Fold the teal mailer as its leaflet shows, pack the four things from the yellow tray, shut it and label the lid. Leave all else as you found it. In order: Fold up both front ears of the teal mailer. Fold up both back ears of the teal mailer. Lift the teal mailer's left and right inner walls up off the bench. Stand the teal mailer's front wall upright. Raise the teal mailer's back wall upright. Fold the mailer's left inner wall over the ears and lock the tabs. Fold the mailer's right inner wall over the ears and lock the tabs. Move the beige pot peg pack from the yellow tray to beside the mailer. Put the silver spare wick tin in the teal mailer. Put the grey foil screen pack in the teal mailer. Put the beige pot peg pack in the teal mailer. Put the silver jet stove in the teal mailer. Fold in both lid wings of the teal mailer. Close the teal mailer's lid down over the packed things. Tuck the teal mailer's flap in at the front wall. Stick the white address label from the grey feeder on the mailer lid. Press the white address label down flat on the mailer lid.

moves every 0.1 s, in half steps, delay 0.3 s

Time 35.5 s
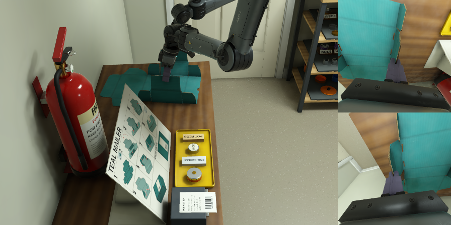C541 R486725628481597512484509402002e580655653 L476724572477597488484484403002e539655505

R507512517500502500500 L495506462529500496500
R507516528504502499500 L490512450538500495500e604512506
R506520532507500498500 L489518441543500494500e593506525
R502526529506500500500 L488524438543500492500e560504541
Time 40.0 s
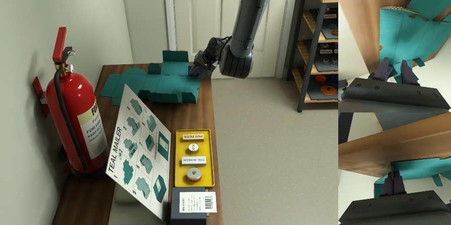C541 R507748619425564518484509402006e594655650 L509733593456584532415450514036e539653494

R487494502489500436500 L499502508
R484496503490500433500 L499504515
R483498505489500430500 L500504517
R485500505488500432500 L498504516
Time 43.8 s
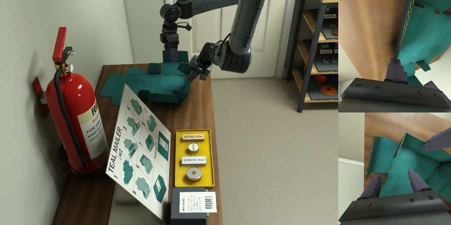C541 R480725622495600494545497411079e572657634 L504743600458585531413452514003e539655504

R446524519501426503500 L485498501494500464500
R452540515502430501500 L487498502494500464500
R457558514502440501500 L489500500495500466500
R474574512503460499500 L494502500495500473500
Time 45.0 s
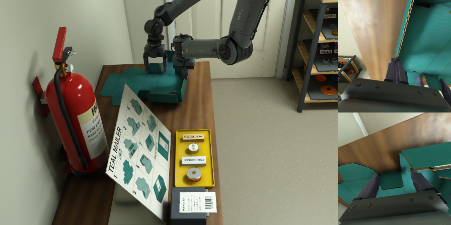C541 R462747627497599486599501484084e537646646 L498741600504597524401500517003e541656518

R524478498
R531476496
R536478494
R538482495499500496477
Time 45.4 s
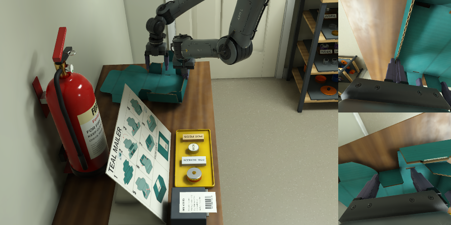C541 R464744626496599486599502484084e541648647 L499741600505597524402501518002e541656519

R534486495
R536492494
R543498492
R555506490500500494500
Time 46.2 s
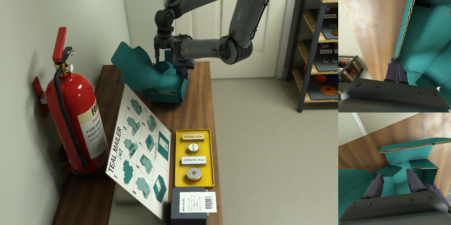C541 R475735624494599486599503484062e557654647 L499741600505597524402501518003e541656519

R533522497
R522520499
R510520502
R504520501
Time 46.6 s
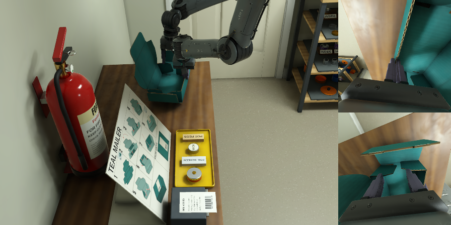C541 R482736623495599486599503484061e564656647 L499741600505597524402501518003e541656519

hold
R506518502
hold
hold
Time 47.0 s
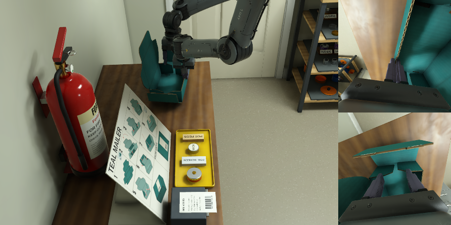C541 R484737623496599486599502485061e565656647 L498741601504597524401500517002e541656519

hold
L499502497498498499528
hold
hold
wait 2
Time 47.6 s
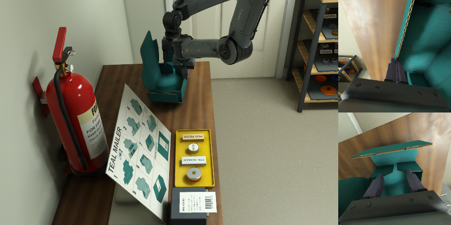C541 R484737623496599486599502485061e565656647 L499741601504597524401500517002e541656519

hold
L496476492502496501516
L491432478502486501500
L482418449502470501500
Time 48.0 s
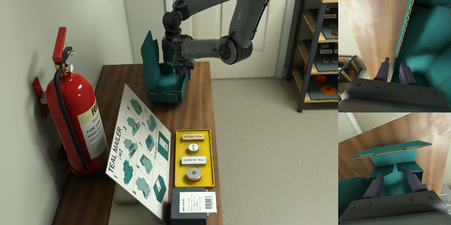C541 R484737623496599486599502485061e565656647 L498742601504597524401500516030e541656519

L468438418504452501500
L459460396504438499500
L454468392508434496500
L450474397512434491500
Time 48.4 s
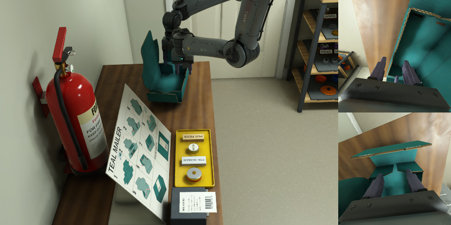C541 R484737623496599486599501485061e565656647 L496730596501597525400500504046e548657515

L444482401514434486500
L443486405516436485500
L442488407517436483500
L449490407517436483500
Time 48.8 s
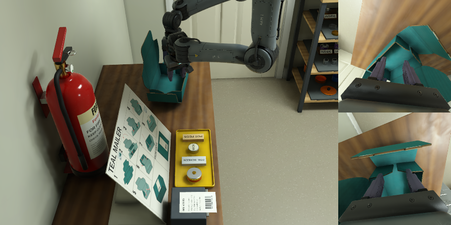C541 R484737623496599486599501485061e565656647 L487722573491595529410504458046e563657509

L456494410517436483500e468496546
L467508414517438483500e465500502
L472528420516440485500e476504485
L484558445513454488500e493504472
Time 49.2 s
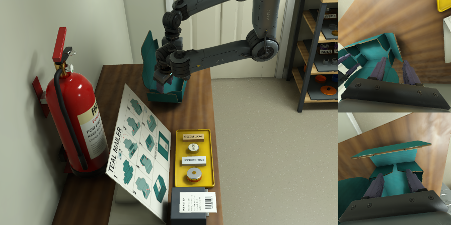C541 R484737623497599486599501485061e565656647 L475719552487592536442522422046e564656526

L492592480506478494500e501506456
L498588512
L498554535496502499500
L494518551497502497500
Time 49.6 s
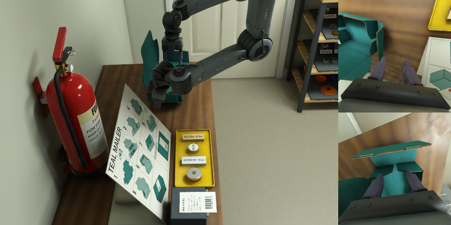C541 R484737623496599486599501484061e565656647 L469726536481589541482538409046e559657524

L490500556497502497500
L493492555499502496500
L496486554499502496500
L500486553
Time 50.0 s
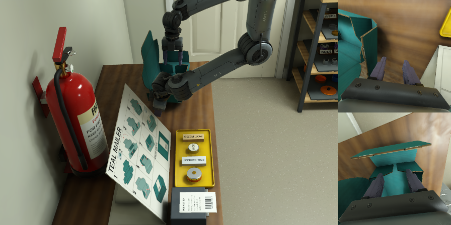C541 R484737623497599486599501485061e565656647 L468739543482590540485538409046e558657520

L504490553
L509498552
L510506550
L508506550
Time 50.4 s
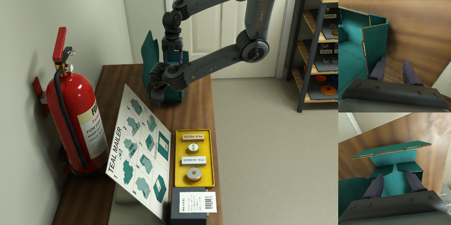C541 R484737623497599486599501485061e565656647 L467736554485591540485538409046e557657524

L508502548
L509502552499500504500
L512506555497496514500
L512512545491494524497
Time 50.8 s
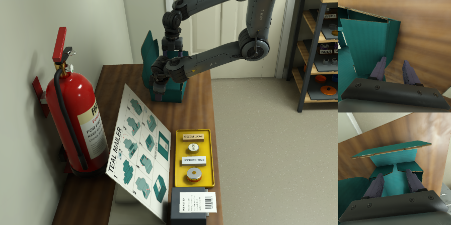C541 R484737623496599486599501484061e565656647 L468736565485591539485537408046e558657526

L510522525479494529500
L510534520472494530495
L507548515471494534500
L506564513473496535500
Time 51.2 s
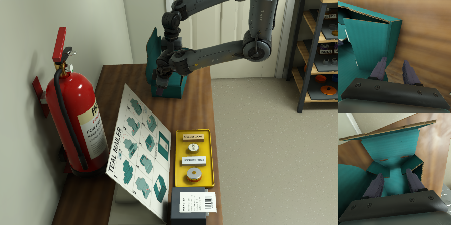C541 R483737624497599487599501484062e564656647 L469736573475590535485532407046e562657523

R502500505500500500500 L502500505500500500500
hold
L500504506
hold
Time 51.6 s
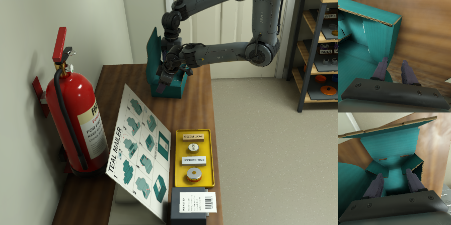C541 R483737623497599487599501484062e564655647 L469736575462589525483520404040e564657517

hold
R504494501501500498524 L499508502
R506486506 L499510502
R507486515499502497500
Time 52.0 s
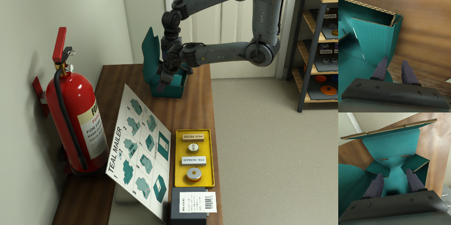C541 R483737624496599487599502484062e564656647 L469735576462589526483521404040e564657518

R508492524 L499510497
R509494529498502499500
R509498529499504497500
R506506519
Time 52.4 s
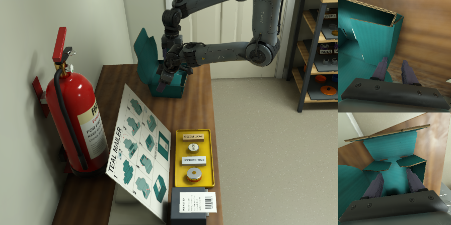C541 R484734626497599487599500484070e565656646 L469735576461589526483521404041e564657518

R502514507
R501516503
R500514500500500500488
R500514500500500500500
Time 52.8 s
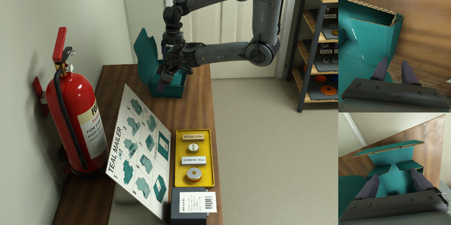C541 R486734631498599486598499482086e566656647 L469735576462589526483521404041e564657518

R500516500500500500477
R503518499
R503518499499500497480
R504516499
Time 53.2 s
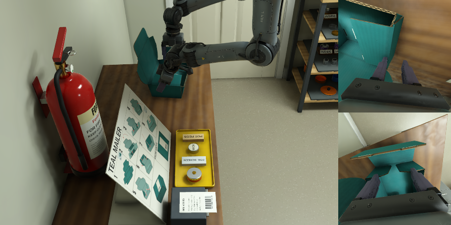C541 R486736631498599487598500482085e566655648 L469735576462589526483521404041e564657518

R502516501
R502518501
R504520501
hold
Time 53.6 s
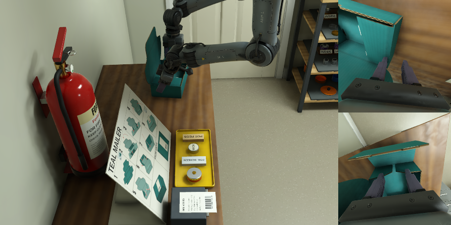C541 R485737631498599486598500482056e566655649 L469735576462589526483521404040e564657518

R504520501501500498500
hold
hold
L499502504513502492504
L497496508527504484500
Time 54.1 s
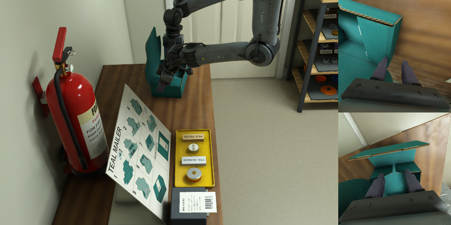C541 R485737631497599486598500482055e566655649 L469735576461589526483521404040e564657518

L499496515531504484500
L500496517530504487500
L503500520523504489500
L502504524513502492500
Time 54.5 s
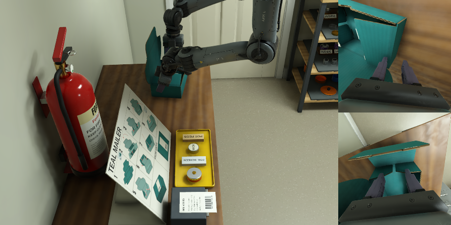C541 R485737631497599486598500482055e566655649 L469735577469587538483534407041e564657521

L502508524501500498500
L503508516489500502500
L504506508
hold
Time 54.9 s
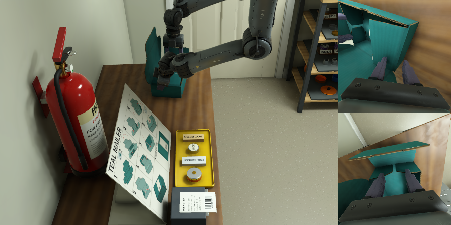C541 R485737631497599486598500482055e566655649 L470735582476583550485548414044e561656527

hold
hold
hold
L499506502486500503500
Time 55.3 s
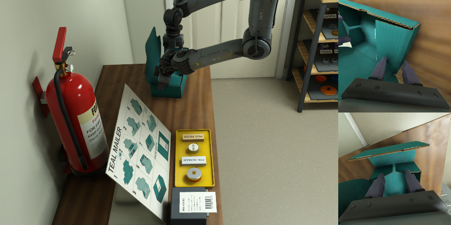C541 R485737631497599486598500482055e566655649 L470736584475585546484544411044e561656527

L501512504474500508497
L501514504470498513500
L500518500470496517496
L498526499472496526500
L498532499475496534496
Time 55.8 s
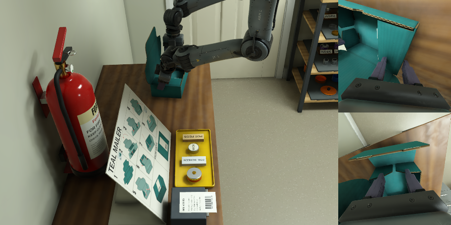C541 R485737631497599486598500482055e566655649 L470738585471589536483532407044e561657525

L499536497480496533500
L498534499485498531500
L498528499492500523500
L499520497495500513490
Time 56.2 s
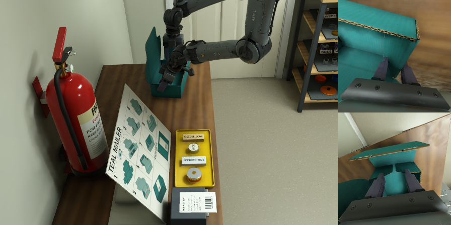C541 R485737631497599487598501482055e566655649 L469743584452586516482508402037e558657522

L497510486498500506490
L498504482500500500490
L497504480500498500490
L498504482498498499490
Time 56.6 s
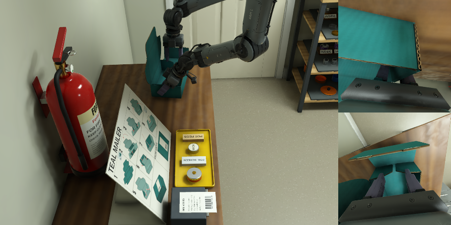C541 R485737631497599487598501482055e566655649 L469747583440579511482500402030e556657525

hold
hold
hold
hold
L499506485494498500490
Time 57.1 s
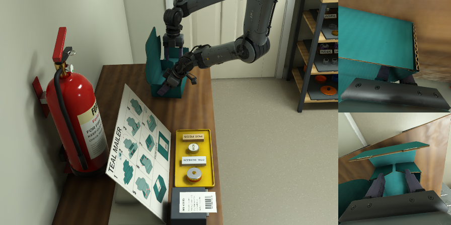C541 R485737631497599486598501482055e566655649 L469747583440579513481501402028e556657523

L500506489494498500490
L500506489494498500500
hold
hold
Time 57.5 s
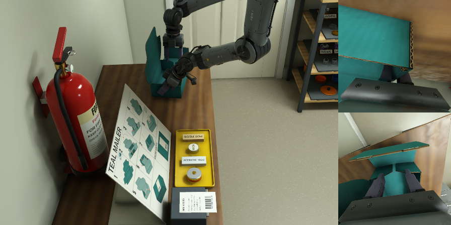C541 R485737631497599487598500482055e566655649 L468747582440579514481503402017e557657522

L499506491496498501490
hold
L500504494496500501496
L500502494498500499500
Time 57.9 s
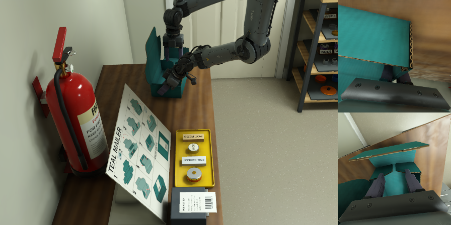C541 R485737631497599487598500482055e566655649 L468747582440579513481502402016e557657522

hold
hold
hold
hold
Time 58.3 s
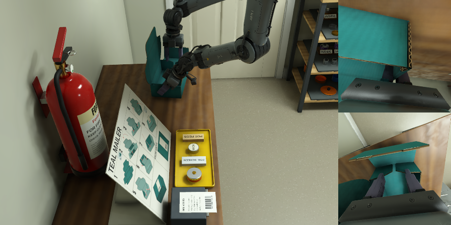C541 R485737631497599487598501482055e566655649 L468747581439579511482500402013e556657522

hold
L499514497
L499528497
L499536497
L499540497
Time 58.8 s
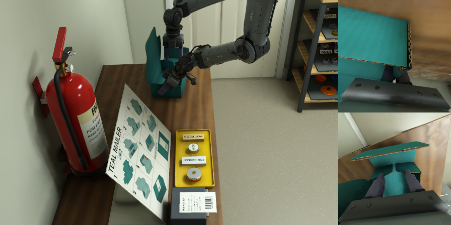C541 R485737631497599487598501482055e566655649 L468747581439579511482500402013e556657522

L501540496
L501540496
hold
R506512496499502497491
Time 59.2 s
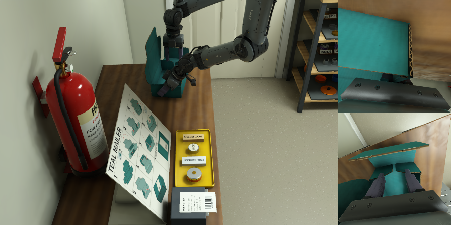C541 R485737631497599487598500482055e566655649 L468749581439579511482499402014e555657524

R506470500496510499500 L501534496
R508428507494522500500 L501534496499500502510
R510424525492542504500 L501534496499500502507
R516448538490560505500
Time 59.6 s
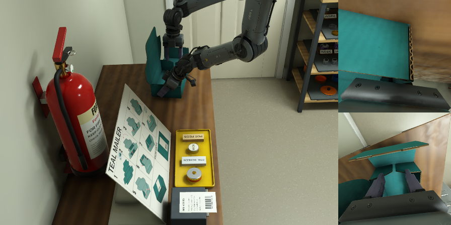C541 R485737631497599487598500480056e566655649 L468749581440579511482500402014e555657524

R518470545486566503500
R513480547485566501500e521498442 L499530496
R508488550482566498500 L499512497
R503492550479566494500 L499496497502500507487
